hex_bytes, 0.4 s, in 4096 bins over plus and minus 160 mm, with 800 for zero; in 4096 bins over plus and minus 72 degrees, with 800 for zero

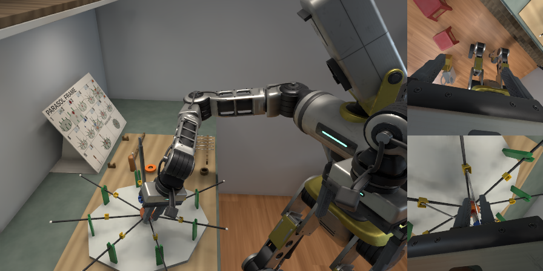R -128 599 549, -40 92 5, -83 -34 -45, 18. L 258 379 315, 0 100 0, -43 0 90, 110. Base. Camera 701, 2 52 86, 100 -3 0

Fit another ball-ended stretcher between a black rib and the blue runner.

80A80A758800800800D4D800800800800800800000800800800
